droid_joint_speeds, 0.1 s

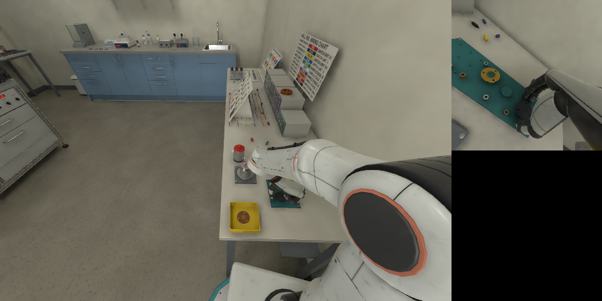R joints -21 4 131 -64 68 106, 477 20 27, 1 0 -100, 27 -96 0, 58, tips 21 27 177, 34 106 178, 9 106 178, -14 57 94, -31 55 85. Torso joints 459. Camera 22 176 682, 72 17 -68, 23 -97 0

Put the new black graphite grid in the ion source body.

[0.00, 0.03, 0.00, 0.00, -0.02, 0.03, 0.58, 0.010, -0.002, 0.000, 0.000, 0.000, 0.000, 0.000, -0.010, -0.003, 0.000, 0.000, 0.000, 0.000, 0.000, 0.000, -0.003]
